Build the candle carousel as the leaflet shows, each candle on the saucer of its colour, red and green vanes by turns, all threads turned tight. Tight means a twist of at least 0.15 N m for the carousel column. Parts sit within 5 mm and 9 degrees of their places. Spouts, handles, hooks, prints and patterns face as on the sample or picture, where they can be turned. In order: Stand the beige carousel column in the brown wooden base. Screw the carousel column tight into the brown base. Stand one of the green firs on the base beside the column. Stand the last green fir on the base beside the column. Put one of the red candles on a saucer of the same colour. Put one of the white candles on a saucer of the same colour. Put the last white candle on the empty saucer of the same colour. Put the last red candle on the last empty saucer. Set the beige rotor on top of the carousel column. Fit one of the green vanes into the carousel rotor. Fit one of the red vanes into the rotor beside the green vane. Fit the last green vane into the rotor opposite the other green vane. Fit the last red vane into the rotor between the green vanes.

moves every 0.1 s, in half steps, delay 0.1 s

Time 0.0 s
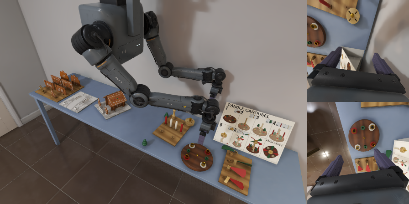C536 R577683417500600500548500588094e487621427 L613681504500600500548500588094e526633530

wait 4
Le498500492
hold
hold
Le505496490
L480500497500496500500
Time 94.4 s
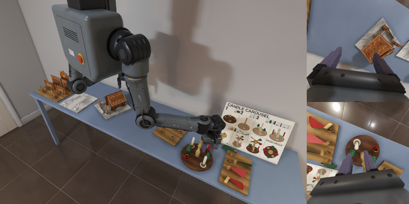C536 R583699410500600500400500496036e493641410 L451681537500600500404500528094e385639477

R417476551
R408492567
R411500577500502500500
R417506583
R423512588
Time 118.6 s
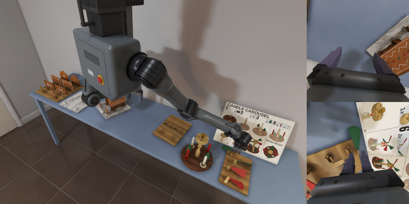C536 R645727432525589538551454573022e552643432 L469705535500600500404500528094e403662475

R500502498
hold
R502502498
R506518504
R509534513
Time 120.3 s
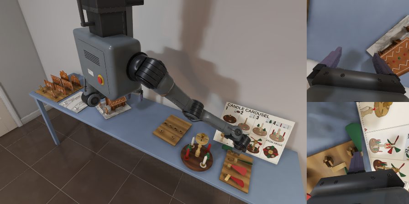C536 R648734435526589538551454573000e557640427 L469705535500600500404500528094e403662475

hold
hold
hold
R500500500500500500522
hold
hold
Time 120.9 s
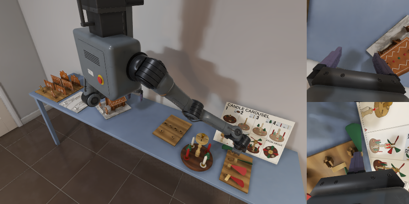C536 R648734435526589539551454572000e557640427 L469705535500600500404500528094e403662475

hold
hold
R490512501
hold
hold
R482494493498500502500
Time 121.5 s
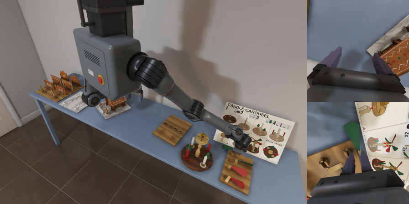C536 R649733435526588539551453572021e557640427 L469705535500600500404500528094e403662475

R477476485498498500500
R489470487500496492500
R502476492499492484500
R508486496499490480500
R508494502501490482500
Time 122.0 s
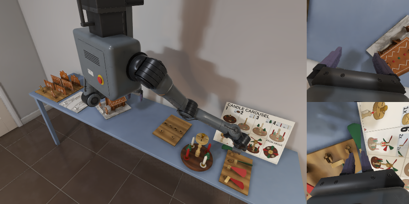C536 R646727432531587539544451575022e549644434 L469705535500600500404500528094e403662475

R506498502501494488500
hold
hold
hold
R505518510498498500500
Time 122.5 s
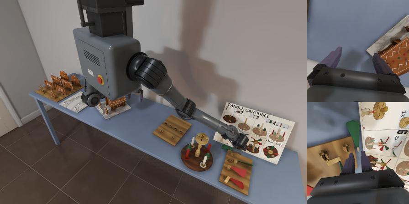C536 R647727433536584540537447576022e549644435 L469705535500600500404500528094e403662475

R509536521
R509536523498500500500
R509528517498502500478
R505518510
R502506504500500500500
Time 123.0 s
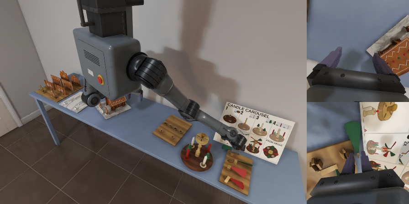C536 R650735438536585539537449577015e553643430 L469705535500600500404500528094e403662475

R500502500
hold
hold
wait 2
R495478490
R491454481
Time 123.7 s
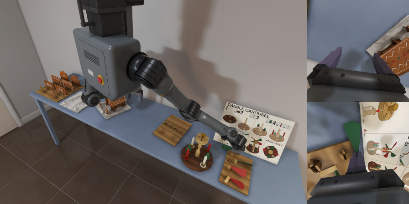C536 R649733436536585539537449577003e552643431 L469705535500600500404500528094e403662475

R487446479
R489450481
R495470488
hold
hold
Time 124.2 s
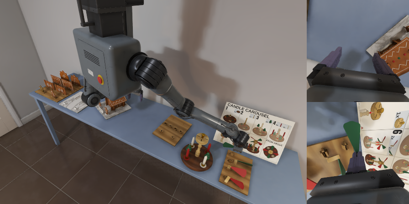C536 R647723433536585539537449577003e547645436 L469705535500600500404500528094e403662475

hold
hold
R500492500e502490502 L500494500e500494500
R500480500e502480502 L500482500e500482500
R500468502e500468500 L500468500e500468500
R500460500e500460500 L500458500e500460500
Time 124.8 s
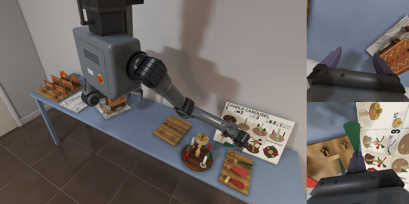C536 R647720433536585539537449577003e547641437 L469702535500600500404500528094e403658475

R500450500e498458502 L500450500e502458500
R500450500e498458502 L502450500e504458500
R500454500e500458500 L502454500e502458500
R500458500e502458498 L500458500e500458500
R500460500e502458498 L498460500e500458500
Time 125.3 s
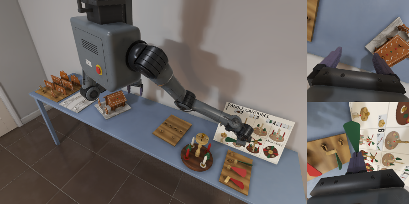C536 R647706433536585539537449577003e547629437 L469688535500600500404500528094e404646475

R500458500e502458500 L500458500e500458500
R500458500e502458500 L500460500e500458500
R502458500e500458498 L500460500e500460500
R500460500e500460498 L500460500e500460500
R500462500e500460498 L500460500e500460500
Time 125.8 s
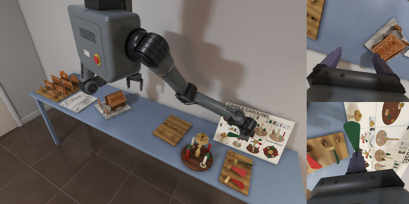C536 R647695433536585539537449577003e547617437 L468677535500600500404500528094e404635475

R500462500e502460500 L500462500e500460500
R500464500e502460498 L500464500e498460500
R500470500e504458496 L500472500e496460502
R500484500e504472496 L500484500e496472502
hold
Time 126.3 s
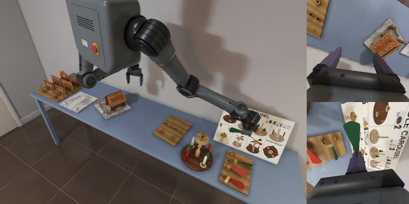C536 R647685433536585539537449577003e547607437 L469667535500600500404500528094e403624475

R498500500
hold
hold
hold
B497498503
B489490515
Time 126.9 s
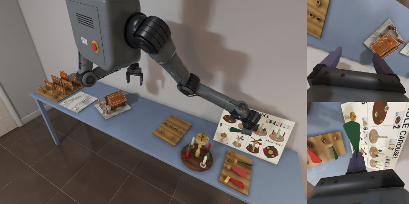C536 R647685433536585539537449577003e547607437 L469667535500600500404500528094e403624475

B478479529
B471472537
B472473536
B480481526
B492493511
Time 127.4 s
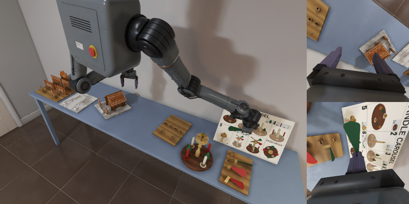C536 R647685437531585543528449581003e547607430 L458667519500600500402500517094e400624451

hold
hold
hold
hold
hold
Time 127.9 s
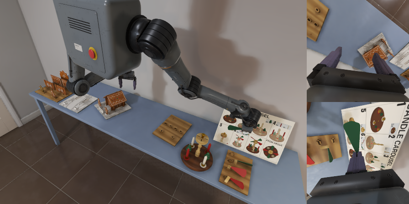C536 R647685438531585543527449581003e547607430 L457667519500600500401500517094e400624451

R496500500500498500500
R480504497498484502500
R462510494496468506500
R448510491492454508500
R444506491492442508500
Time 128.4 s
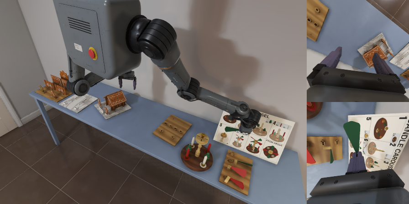C536 R640687437518587545510453587003e545610427 L457667519500600500401500517094e400624451

R445504489490438507500
R449502487488438507500
R453502489488438505500
R457500488488438503500
R457498488486438503500
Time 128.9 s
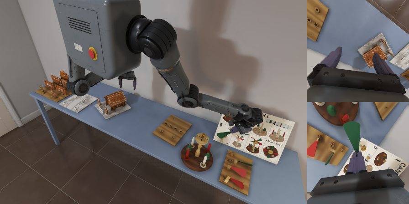C536 R625687434487592536459462583003e545614417 L457667519500600500401500517094e400624451

R459498488486438501500
R461498486488438499500
R463498486488438497500
R467496486488438495500
R467496488488438493500
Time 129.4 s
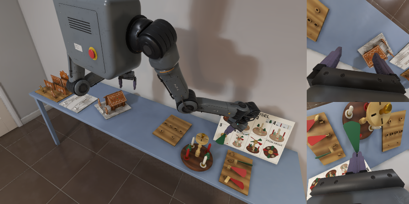C536 R615687431475596511417473549003e541617411 L457667519500600500401500517094e400624451

R469494486488438493500
R469496486490438491500
R471494488493436490500
R469494490493436490500
R471492490495438490500
